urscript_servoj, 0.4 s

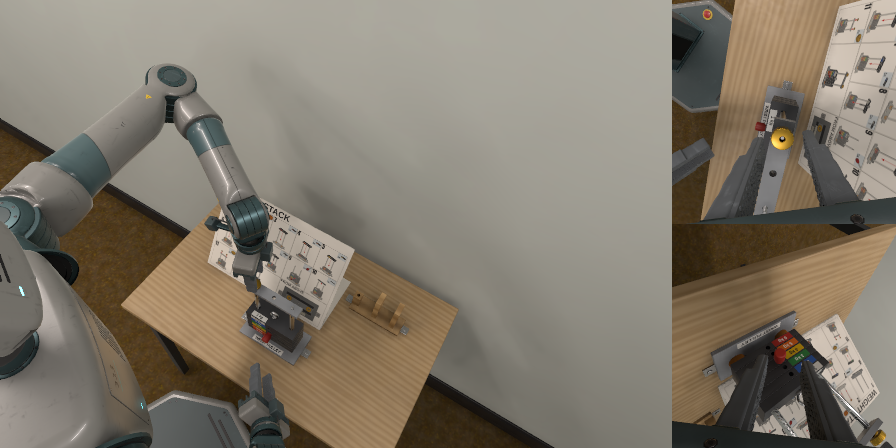R joints -4 40 -50 123 -144 32 -141, 352 -19 869, 34 78 -53, -32 63 71, 37. L joints 87 38 -103 132 -102 81 -129, 434 145 1042, 0 0 -100, 69 73 0, 44. Torso joints 875. Base. Camera 236 -338 2047, 38 42 -83, 82 -56 9
servoj([-0.0643, 0.6951, -0.8652, 2.1500, -2.5094, 0.5560, -2.4573]) # right
rq_move(181) # right
servoj([1.5122, 0.6627, -1.7936, 2.2954, -1.7818, 1.4107, -2.2437]) # left
rq_move(168) # left
set_torso([0.875])
set_base([0.000, 0.000, 0.0000])

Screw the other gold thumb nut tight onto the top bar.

servoj([1.5381, 0.7236, -1.7746, 2.2366, -1.6212, 1.4694, -2.1272]) # left
set_base([0.000, 0.000, 0.0001])
